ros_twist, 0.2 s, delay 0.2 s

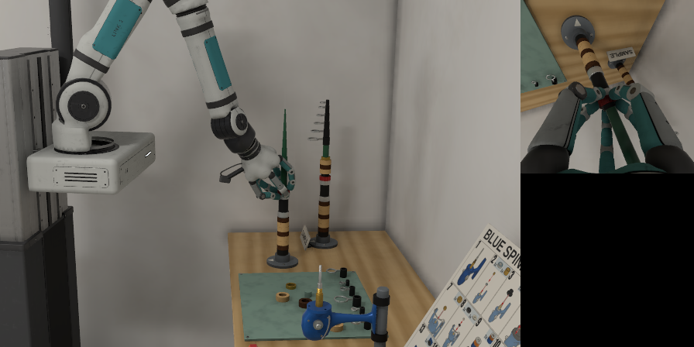R 489 221 196, 46 46 -76, 53 54 65, 26, tips 0 -18 146, 17 -5 145, 13 15 146, -15 19 148, -20 -6 146. Camera 629 -1504 681, -11 96 -25, 99 11 1

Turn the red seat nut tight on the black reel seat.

twist: {linear: {x: 0.006, y: -0.002, z: 0.004}, angular: {x: -0.01, y: 0.01, z: 0.80}}
gripper: {position: 0.029}
thumb: {thumb_x: 0.000, thumb_y: -0.005, thumb_z: 0.001}
index: {index_x: 0.006, index_y: -0.002, index_z: 0.001}
middle: {middle_x: 0.000, middle_y: 0.006, middle_z: -0.002}
ring: {ring_x: -0.005, ring_y: 0.006, ring_z: -0.001}
little: {little_x: -0.006, little_y: -0.005, little_z: -0.001}
